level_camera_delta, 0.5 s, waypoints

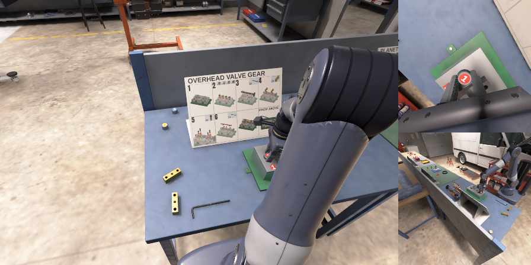R 261 581 444, -8 100 1, 15 0 99, 28. Base. Head -11 46. Camera 666, 0 72 70, 100 0 0

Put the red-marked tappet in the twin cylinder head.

R500500500500500500515 B500500500
